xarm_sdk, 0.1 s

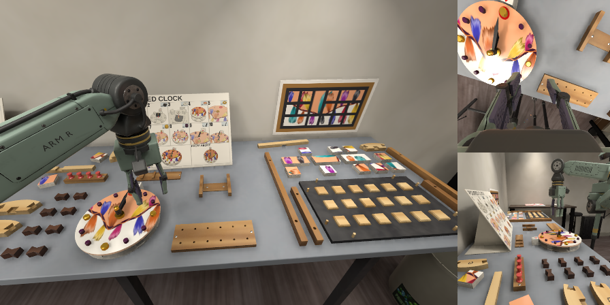R 597 191 1013, 0 0 -100, 39 -92 0, 50. Base. Camera 245 -1 1362, 83 -2 -56, -2 -100 0
arm.set_servo_cartesian([596.9, 190.8, 1012.8, -179.8, 0.0, 22.9])
arm.set_gripper_position(354)
base.move(0.0, 0.0, 0.0)

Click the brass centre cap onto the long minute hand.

arm.set_servo_cartesian([593.9, 139.8, 1020.8, -180.0, 0.2, 22.9])
